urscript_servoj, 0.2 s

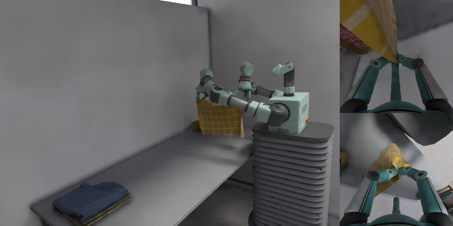R joints 102 9 -50 114 -122 143 139, 314 12 1113, 2 21 -98, -17 96 20, 61, tips 0 -5 144, 9 7 145, -86 49 137. L joints 108 9 -77 57 -128 103 109, 681 14 1113, 45 -21 -87, 2 97 -23, 0, tips 0 7 148, 5 -7 148, -5 -6 148. Torso joints 268. Base. Camera -371 1634 1492, 63 -74 -24, -78 -63 -8
servoj([1.7853, 0.1595, -0.8686, 1.9939, -2.1214, 2.5044, 2.4295]) # right
rq_move(146) # right
set_thumb([0.000, -0.005, 0.144]) # right
set_index([0.009, 0.007, 0.145]) # right
set_middle([-0.086, 0.049, 0.137]) # right
servoj([1.8842, 0.1583, -1.3490, 0.9980, -2.2325, 1.7936, 1.9086]) # left
rq_move(255) # left
set_thumb([0.000, 0.007, 0.148]) # left
set_index([0.005, -0.007, 0.148]) # left
set_middle([-0.005, -0.006, 0.148]) # left
set_torso([0.268])
set_base([0.000, 0.000, 0.0000])

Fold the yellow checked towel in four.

servoj([1.7639, 0.1486, -0.8583, 2.0326, -2.1281, 2.5069, 2.4742]) # right
rq_move(172) # right
set_thumb([0.000, 0.002, 0.140]) # right
set_index([-0.003, -0.002, 0.139]) # right
servoj([1.8691, 0.1616, -1.3498, 1.0100, -2.2396, 1.7826, 1.9249]) # left
rq_move(157) # left
set_thumb([0.000, -0.029, 0.119]) # left
set_index([-0.033, 0.019, 0.104]) # left
set_middle([0.033, 0.019, 0.104]) # left
